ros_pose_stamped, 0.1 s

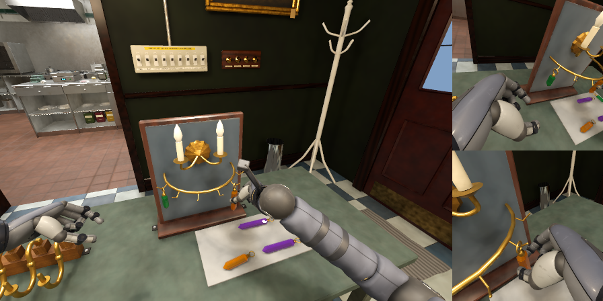R 616 -79 184, 40 58 -71, 82 -57 0, 9, tips 15 29 124, 15 62 125, 7 45 63, -11 43 56, -22 42 51. L 470 262 242, 13 -75 -64, -98 -17 0, 20, tips 15 -22 125, 15 -72 125, 6 -44 74, -10 -40 66, -21 -39 60. Base. Camera 142 -8 591, 89 -8 -45, -9 -100 0
right_pose: {position: {x: 0.6158, y: -0.0786, z: 0.1839}, orientation: {x: -0.818, y: -0.430, z: -0.338, w: 0.178}}
right_gripper: {position: 0.0093}
right_thumb: {thumb_x: 0.0151, thumb_y: 0.0293, thumb_z: 0.1238}
right_index: {index_x: 0.0155, index_y: 0.0620, index_z: 0.1255}
right_middle: {middle_x: 0.0067, middle_y: 0.0453, middle_z: 0.0629}
right_ring: {ring_x: -0.0105, ring_y: 0.0428, ring_z: 0.0563}
right_little: {little_x: -0.0218, little_y: 0.0418, little_z: 0.0512}
left_pose: {position: {x: 0.4699, y: 0.2620, z: 0.2416}, orientation: {x: 0.694, y: -0.583, z: 0.324, w: 0.272}}
left_gripper: {position: 0.0204}
left_thumb: {thumb_x: 0.0148, thumb_y: -0.0222, thumb_z: 0.1246}
left_index: {index_x: 0.0153, index_y: -0.0717, index_z: 0.1255}
left_middle: {middle_x: 0.0061, middle_y: -0.0436, middle_z: 0.0739}
left_ring: {ring_x: -0.0096, ring_y: -0.0401, ring_z: 0.0662}
left_little: {little_x: -0.0209, little_y: -0.0387, little_z: 0.0597}
base: {forward: 0.0000, left: 0.0000, turn_left: 0.000}

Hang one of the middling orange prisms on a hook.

right_pose: {position: {x: 0.6157, y: -0.0788, z: 0.1837}, orientation: {x: -0.818, y: -0.430, z: -0.338, w: 0.178}}
right_gripper: {position: 0.0000}
right_thumb: {thumb_x: 0.0161, thumb_y: 0.0357, thumb_z: 0.1219}
right_index: {index_x: 0.0167, index_y: 0.0548, index_z: 0.1234}
right_middle: {middle_x: 0.0067, middle_y: 0.0442, middle_z: 0.0639}
right_ring: {ring_x: -0.0105, ring_y: 0.0428, ring_z: 0.0573}
right_little: {little_x: -0.0218, little_y: 0.0418, little_z: 0.0522}
left_pose: {position: {x: 0.4698, y: 0.2620, z: 0.2416}, orientation: {x: 0.694, y: -0.583, z: 0.324, w: 0.272}}
left_gripper: {position: 0.0202}
left_thumb: {thumb_x: 0.0150, thumb_y: -0.0222, thumb_z: 0.1246}
left_index: {index_x: 0.0152, index_y: -0.0712, index_z: 0.1255}
left_middle: {middle_x: 0.0060, middle_y: -0.0437, middle_z: 0.0741}
left_ring: {ring_x: -0.0097, ring_y: -0.0402, ring_z: 0.0662}
left_little: {little_x: -0.0206, little_y: -0.0386, little_z: 0.0598}
